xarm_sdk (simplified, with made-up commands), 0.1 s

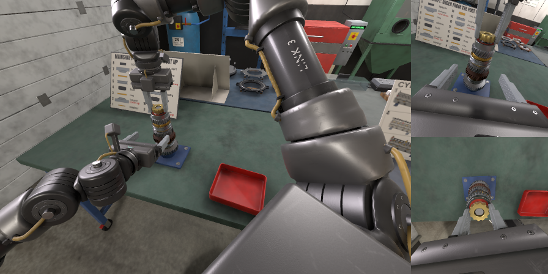R 580 -240 232, 0 0 -100, -71 -71 0, 40. L 526 -173 172, 62 -74 -26, -76 -65 0, 94. Head -40 41. Camera 114 -54 520, 57 -48 -66, -64 -77 0
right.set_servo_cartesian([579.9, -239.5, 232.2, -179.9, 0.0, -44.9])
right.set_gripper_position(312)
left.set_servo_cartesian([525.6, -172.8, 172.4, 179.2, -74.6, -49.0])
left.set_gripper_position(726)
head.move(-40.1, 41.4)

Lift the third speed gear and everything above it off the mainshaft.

right.set_servo_cartesian([581.5, -239.5, 232.1, -179.9, 0.0, -18.4])
right.set_gripper_position(211)
left.set_servo_cartesian([546.4, -198.0, 143.1, 179.2, -75.0, -49.0])
